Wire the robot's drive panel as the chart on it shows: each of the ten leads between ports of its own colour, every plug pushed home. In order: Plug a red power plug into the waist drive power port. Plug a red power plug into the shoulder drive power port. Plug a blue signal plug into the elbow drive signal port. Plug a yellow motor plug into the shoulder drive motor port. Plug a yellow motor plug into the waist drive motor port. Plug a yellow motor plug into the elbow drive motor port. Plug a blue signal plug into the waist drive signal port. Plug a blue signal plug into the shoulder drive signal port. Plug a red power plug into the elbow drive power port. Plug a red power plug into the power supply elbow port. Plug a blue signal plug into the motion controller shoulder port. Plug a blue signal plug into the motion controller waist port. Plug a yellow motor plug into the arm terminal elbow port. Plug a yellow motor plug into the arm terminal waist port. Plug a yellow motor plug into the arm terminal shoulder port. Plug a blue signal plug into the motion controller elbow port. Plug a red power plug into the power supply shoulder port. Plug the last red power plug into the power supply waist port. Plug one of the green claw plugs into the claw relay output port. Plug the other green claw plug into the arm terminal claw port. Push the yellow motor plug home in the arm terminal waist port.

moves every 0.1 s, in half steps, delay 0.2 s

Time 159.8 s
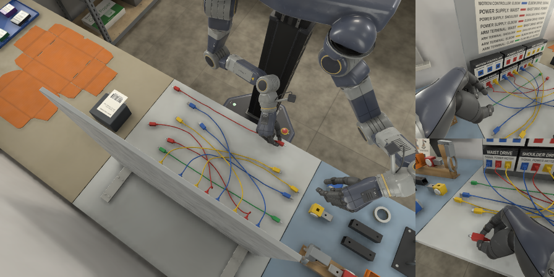C567 R562754354551580468446500416002t515535624i516558625m506545563r490543556l478542551e501738449 L578696296449579535572517567012t514472624i515434626m506457574r490460566l478461560e635712350

hold
R498498500
hold
hold
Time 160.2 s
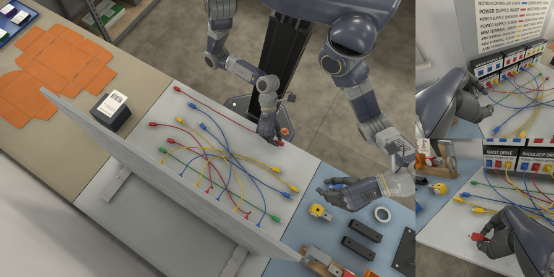C567 R562754354551580468446500416002t515535624i516558625m506545563r490543556l478542551e500738449 L578696296449579535573517567012t514472624i515434626m506457574r490460566l478461560e635712350

hold
hold
R484468503500512500500
R466438504500526500500e509500482
R446438506500538500500e512500486
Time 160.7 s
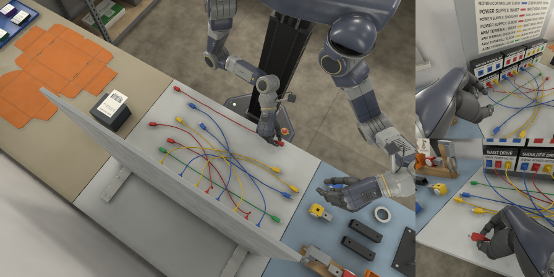C567 R561751354550580466443500418002t515535624i516558625m506545563r490543556l478542551e501738448 L578696296449579535572517567012t514472624i515434626m506457574r490460566l478461560e635712350

R423438510500552498500e516502487
R400436510500564498500e522502486
R400446510500564498500
R412460506500554500500
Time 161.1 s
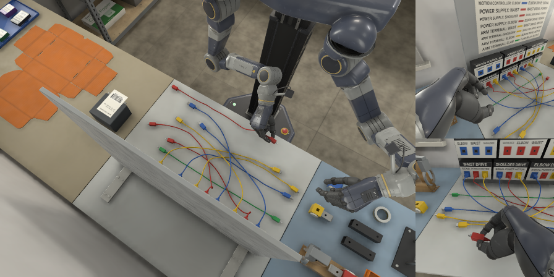C567 R546739354537580452421501439002t516535624i516558625m506545563r490543556l478542551e503739445 L578696296449579535572517567012t514472624i515434626m506457574r490460566l478461560e635712350

R415464504500552502500
R415468502500552500500
R412474496500552500500
R402490486500550500500
